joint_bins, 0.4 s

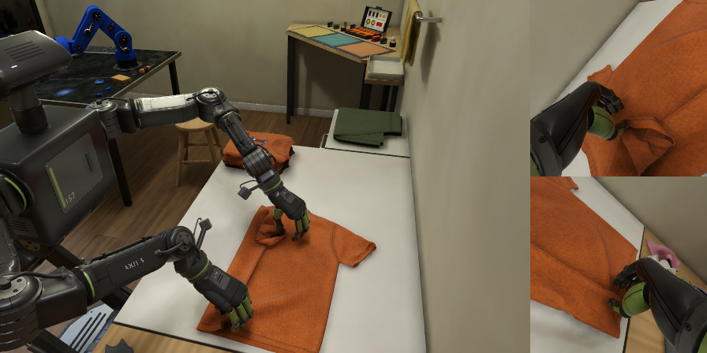R joints 94 39 -105 105 52 -66 80, 543 -144 33, 0 -1 -100, 100 -5 0, 27, tips 15 26 124, 21 68 125, 4 68 125, -13 68 121, -28 70 109. L joints 92 35 -104 84 66 -49 48, 614 144 31, -1 0 -100, -97 24 1, 23, tips 15 -28 124, 21 -66 125, 4 -66 125, -13 -65 122, -28 -68 110. Torso joints 329. Base. Camera 771 -657 776, -22 80 -56, 97 26 -2

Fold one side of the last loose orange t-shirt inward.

126 122 131 108 133 136 115 92 128 126 128 128 129 128 128 130 128 128 129 128 128 130 128 125 117 132 103 139 131 110 92 128 132 128 128 124 128 128 124 128 128 123 128 128 124 128 128 128 128 128
